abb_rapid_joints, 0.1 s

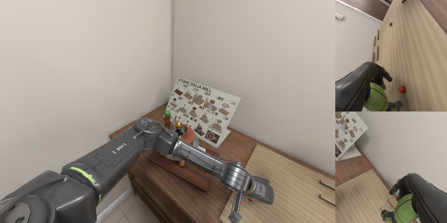R joints 94 61 -70 105 75 -83 38, 518 -283 323, 0 0 -100, 100 9 0, 24, tips 15 20 124, 15 74 125, 6 43 74, -10 40 66, -21 39 59. L joints 74 9 -103 91 37 -39 15, 469 -138 47, 45 0 -89, -10 99 -5, 32, tips 15 -14 124, 15 -79 125, 6 -43 74, -10 -40 66, -21 -39 60. Torso joints 453. Base. Head 28 36. Camera 101 39 618, 72 38 -58, 47 -89 0
T_ROB_R: MoveAbsJ [93.7,60.7,-70.0,105.0,74.6,-82.8,37.8], vmax, fine, tool0;
T_ROB_R: g_MoveTo 24.0;
T_ROB_R: Set_thumb [15.2,19.6,124.5];
T_ROB_R: Set_index [15.2,74.1,125.3];
T_ROB_R: Set_middle [6.0,43.2,73.8];
T_ROB_R: Set_ring [-9.7,40.3,65.9];
T_ROB_R: Set_little [-21.2,38.9,59.3];
T_ROB_L: MoveAbsJ [74.4,9.1,-102.6,91.3,37.3,-38.9,14.5], vmax, fine, tool0;
T_ROB_L: g_MoveTo 32.3;
T_ROB_L: Set_thumb [15.4,-14.0,124.2];
T_ROB_L: Set_index [15.1,-79.1,125.1];
T_ROB_L: Set_middle [5.9,-43.3,74.3];
T_ROB_L: Set_ring [-10.0,-40.0,66.3];
T_ROB_L: Set_little [-21.0,-38.8,59.7];
Set_torso [452.5];
Set_base [0.0,0.0,0.0];
Set_head [27.7,35.6];

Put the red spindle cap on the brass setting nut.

T_ROB_R: Set_thumb [15.3,19.4,124.5];
T_ROB_R: Set_index [15.1,73.8,125.2];
T_ROB_R: Set_middle [5.7,43.6,73.7];
T_ROB_R: Set_ring [-9.8,40.3,65.8];
T_ROB_R: Set_little [-20.9,38.9,59.0];
T_ROB_L: MoveAbsJ [76.8,7.7,-102.4,87.3,51.0,-38.8,12.0], vmax, fine, tool0;
T_ROB_L: g_MoveTo 32.5;
T_ROB_L: Set_thumb [15.4,-13.4,123.9];
T_ROB_L: Set_index [15.1,-79.7,125.1];
T_ROB_L: Set_middle [5.8,-43.4,73.8];
T_ROB_L: Set_ring [-10.0,-40.0,66.2];
T_ROB_L: Set_little [-20.7,-38.7,59.7];
